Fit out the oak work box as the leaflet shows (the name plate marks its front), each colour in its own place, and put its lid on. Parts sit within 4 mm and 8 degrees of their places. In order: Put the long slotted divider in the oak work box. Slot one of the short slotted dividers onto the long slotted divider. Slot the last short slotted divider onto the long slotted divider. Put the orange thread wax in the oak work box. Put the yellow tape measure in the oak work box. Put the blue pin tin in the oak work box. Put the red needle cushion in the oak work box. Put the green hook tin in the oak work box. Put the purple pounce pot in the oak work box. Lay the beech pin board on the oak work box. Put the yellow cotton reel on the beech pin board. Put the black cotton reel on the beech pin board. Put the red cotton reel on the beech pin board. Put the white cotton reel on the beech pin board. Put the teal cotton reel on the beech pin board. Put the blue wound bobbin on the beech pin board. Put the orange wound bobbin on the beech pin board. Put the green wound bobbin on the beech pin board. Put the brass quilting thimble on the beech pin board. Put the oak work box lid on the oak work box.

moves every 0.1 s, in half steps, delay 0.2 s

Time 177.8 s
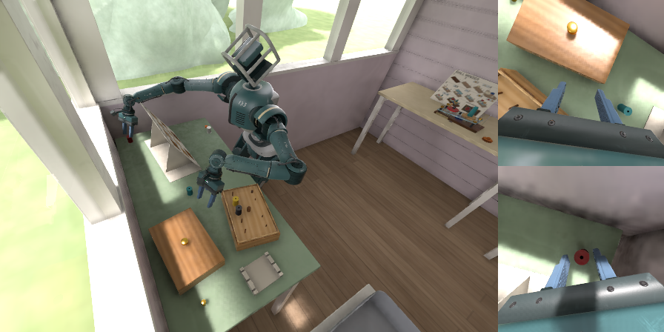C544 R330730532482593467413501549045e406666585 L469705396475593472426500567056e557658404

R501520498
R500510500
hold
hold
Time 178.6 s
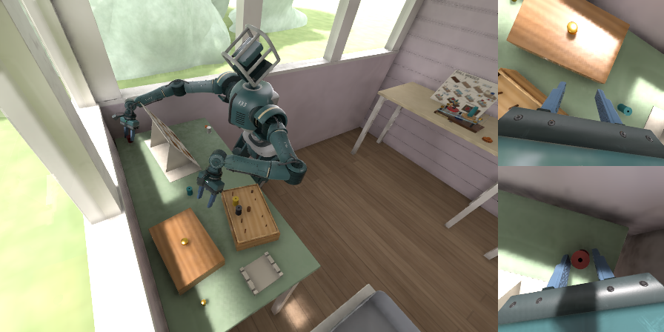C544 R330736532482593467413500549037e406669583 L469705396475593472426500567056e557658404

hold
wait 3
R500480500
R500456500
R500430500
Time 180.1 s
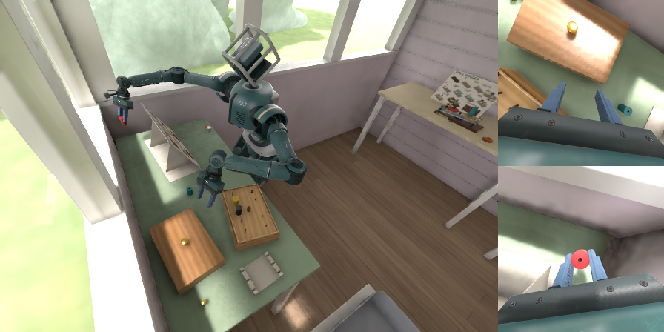C544 R331698532482593467413500549028e406650588 L469705396475593472426500567056e557658404

R503462499
R500482500
hold
hold
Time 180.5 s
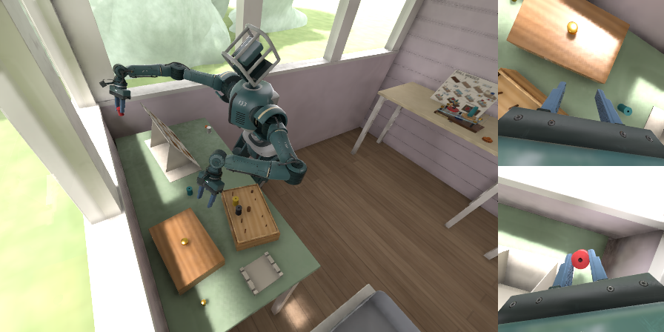C544 R332684531482593467413500549028e407644586 L469705396475593472426500567056e557658404

hold
R501500498
hold
B500503500
B499506500
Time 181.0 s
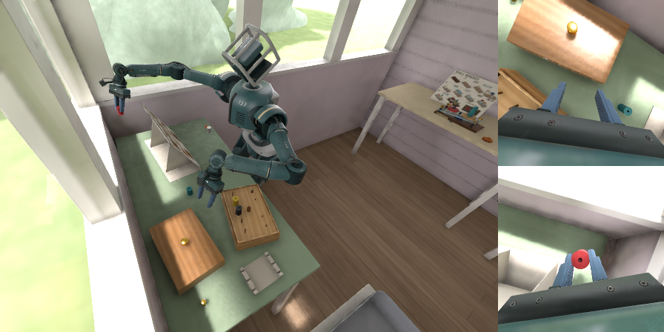C544 R332684531482593467413500549028e407644586 L469705396475593472426500567056e557658404

B498509500
B498511500
B498514500
B498517500
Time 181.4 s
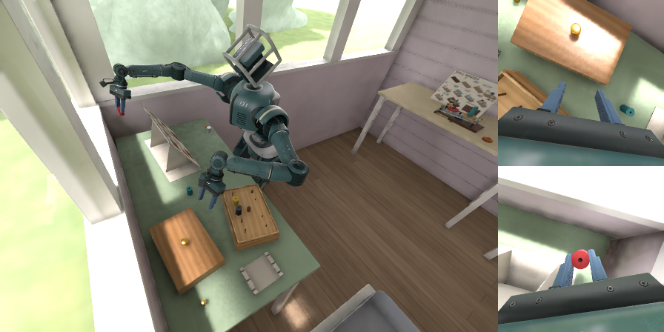C544 R334684529482593467413500549028e408644584 L471705393475593472426500567056e559658402

B497520500
B496522500
B496525500
B496527500
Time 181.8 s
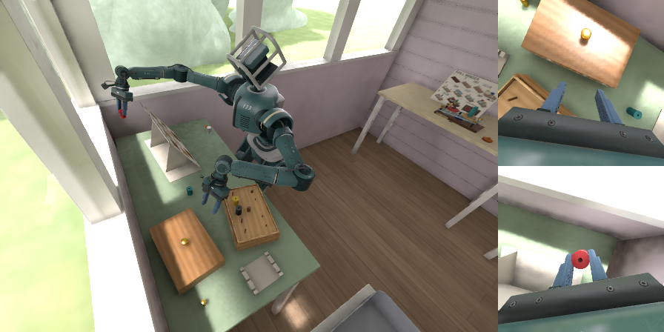C544 R339684522482593467413500549028e413644579 L476705387475593472426500567056e563658396

B496529500
B495530500
B495532500
B495534500
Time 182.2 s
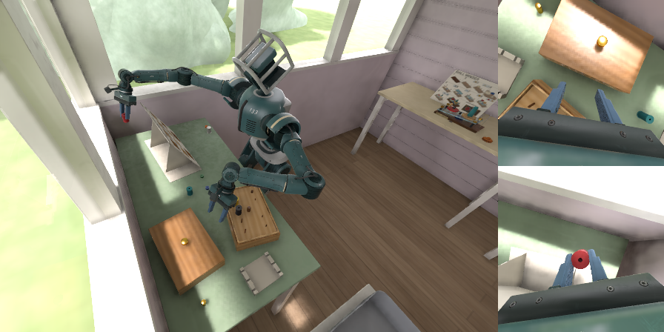C544 R348684511482593467413500549028e423644567 L485705376475593472426500567056e573658384

B494535500
B494536500
B494538500
B494538500
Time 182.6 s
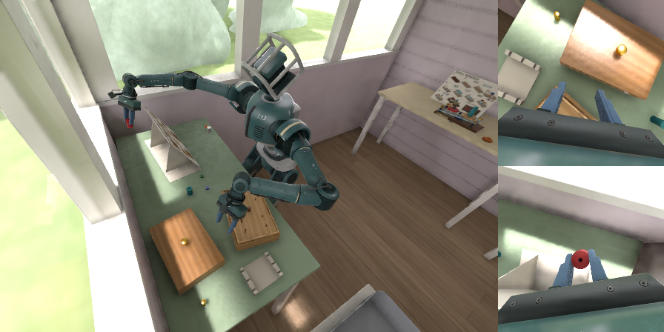C544 R357684501482593467413500549028e430644558 L494705365475593472426500567056e581658375

B494538499
B494538499
R499500502 B494539500
B494539500
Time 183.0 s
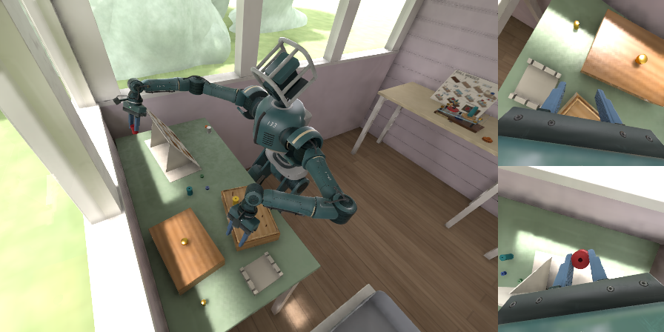C544 R368684488482593468413500549028e441644545 L504705352475593472426500567056e591658362

B494538500
B494537500
B495536500
B495536500
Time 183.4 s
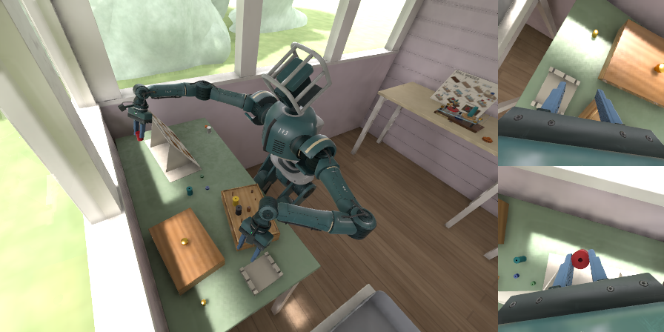C544 R380684473482593468413500549028e455644528 L517705337475593472426500567056e605658346

B495534500
B495532500
B495531500
B495529500
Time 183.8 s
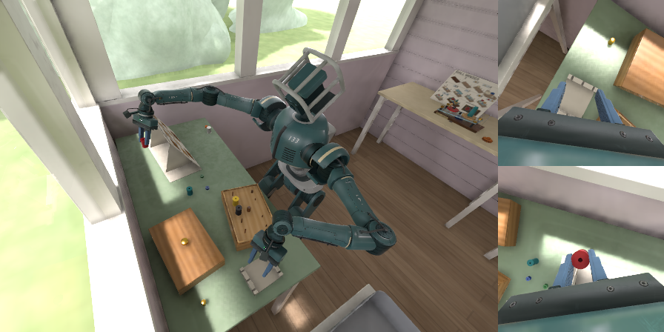C544 R389684462482593468413500549028e462644519 L525705326475593472426500567056e612658336

B496527500
B496525500
B496523500
B497520500
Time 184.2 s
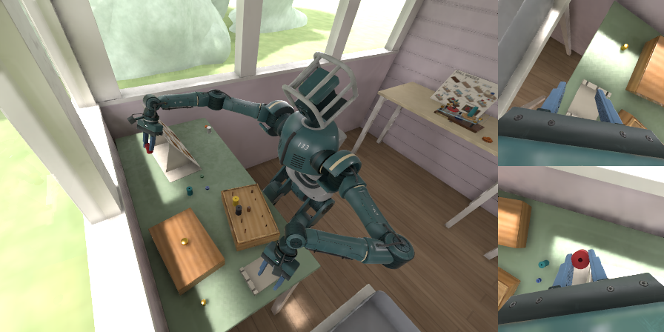C544 R397684452482593468413500549028e471644508 L533705317475593472426500567056e621658326

B498517500
B498515500
B498512500
B498509500
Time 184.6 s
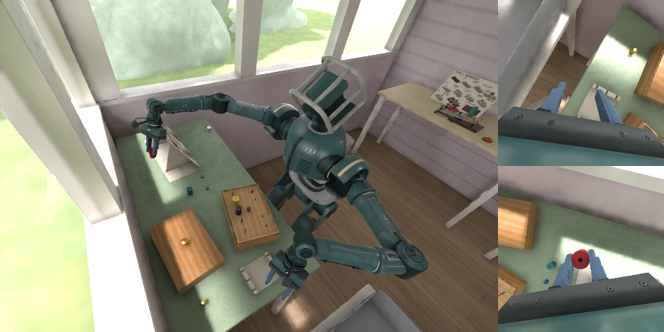C544 R402684446482593468413500549028e476644501 L539705310475593472426500567056e627658319

B499506500
hold
hold
hold
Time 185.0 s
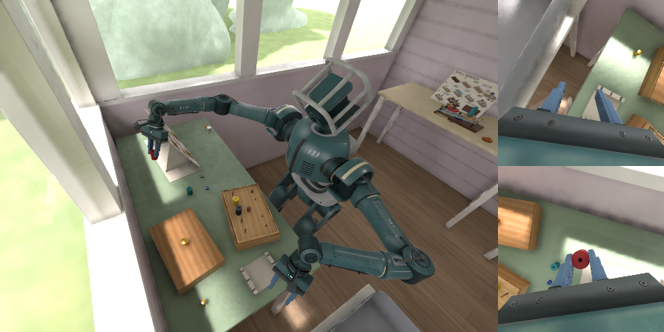C544 R405684443482593468413500549028e479644498 L541705307475593472426500567056e629658316

hold
hold
R519504495500498500500
R542508492500496500500
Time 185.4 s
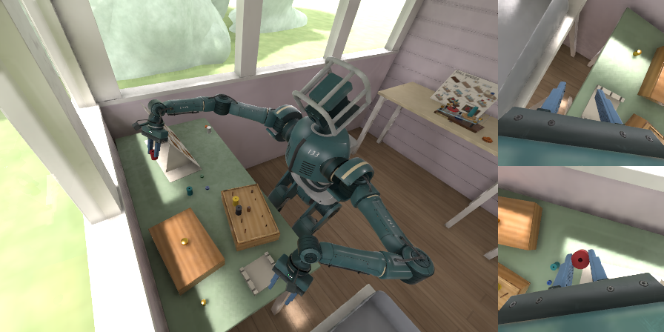C544 R405684443482593467413500549028e479644498 L541705307475593472426500567056e629658315

R567512488500494500500
R589516483500492500500
R599518482500490500500
R600518480498490499500
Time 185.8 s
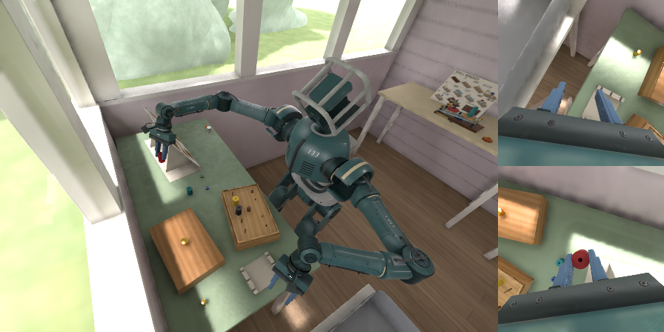C544 R419686440483593467411499545028e482645511 L541705307475593472426500567056e629658315

R601518478499490497500
R603518479501490498500
R602518481501492498500
R600520480499492497500
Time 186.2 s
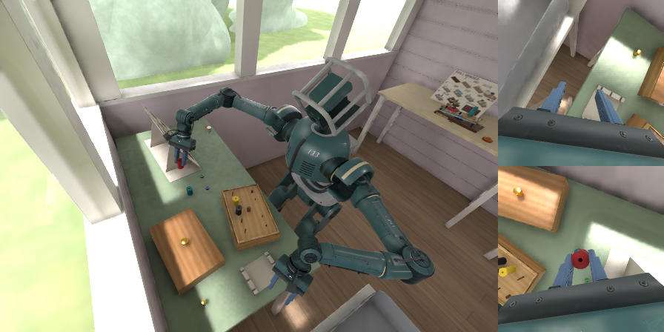C544 R441690436485593466408499538028e485646521 L541705307475593472426500567056e629658315

R600522480498490499500e508496514
R601522483500490500500
R600524484500490500500
R599530486501490498500
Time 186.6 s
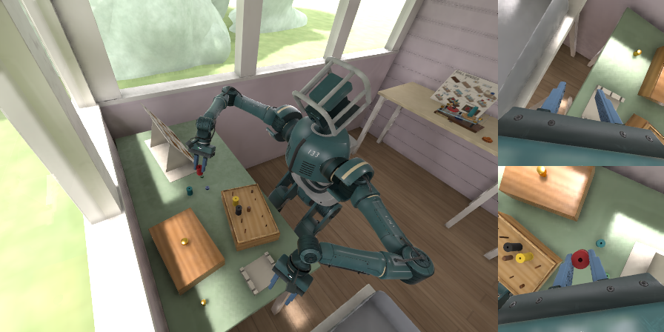C544 R461694432487593464406500533028e486646524 L541705307475593472426500567056e629658315

R597536490501490498500
R596538491500490500500
R587536493498492499500
R575532495499494497500
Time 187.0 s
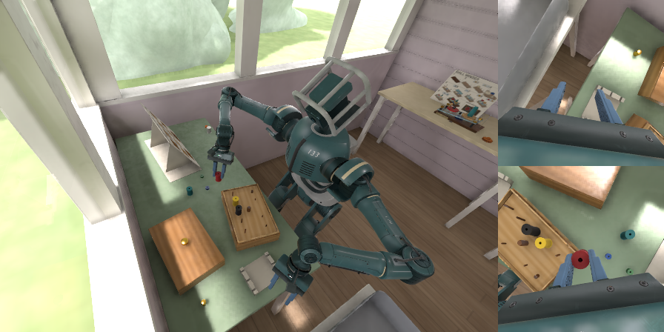C544 R486702429490593464403499525028e486648524 L541705307475593472426500567056e629658315

R552524498500494500500
R532514498500496500500e496494491
R515506497e498492492
Re498500499
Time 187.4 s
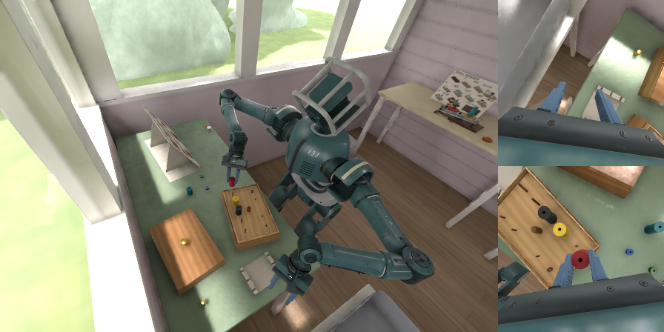C544 R497708429492593463402500521028e485649522 L541705307475593472426500567056e629658315

hold
R499500502
hold
hold
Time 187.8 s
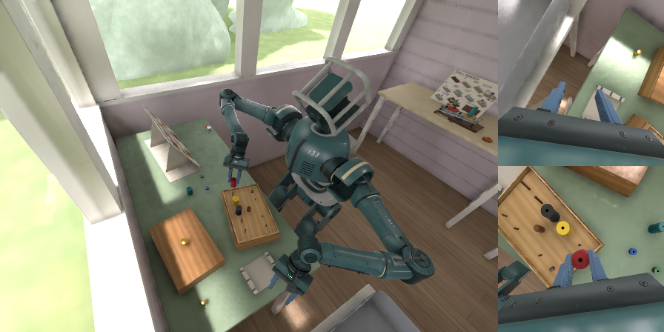C544 R499708428492593463402500521028e485648521 L541705307475593472426500567056e629658315

hold
R500504484
R499510469
R497516470
R497520477
R500520488500500500500
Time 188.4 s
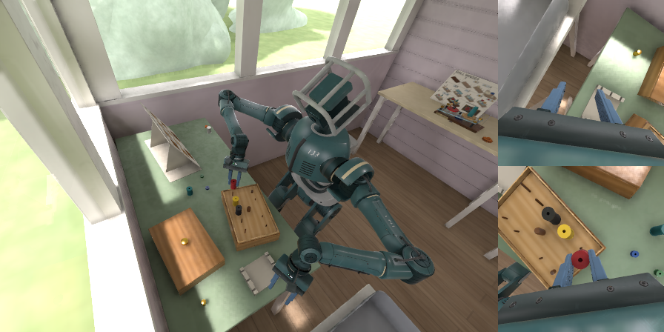C544 R499709425492593463402500521028e483649518 L541705307475593472426500567056e629658315

R499520497
R500528500
R500534500
R500530500
